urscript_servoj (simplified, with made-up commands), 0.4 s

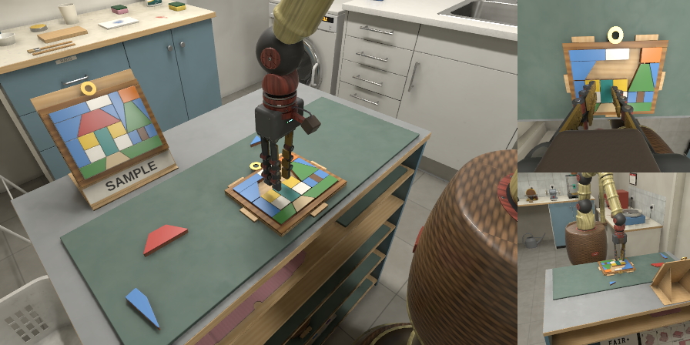R joints -8 10 41 100 -1 29 19, 505 63 75, 1 -1 -100, -19 -98 0, 32. Torso joints 254. Camera 205 543 545, 46 -62 -63, -82 -57 -4
servoj([-0.1369, 0.1712, 0.7134, 1.7501, -0.0139, 0.4992, 0.3390])
rq_move(194)
set_torso([0.254])

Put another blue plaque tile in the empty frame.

servoj([-0.3487, 0.2650, 0.6716, 1.6339, -0.0006, 0.5645, 0.4907])
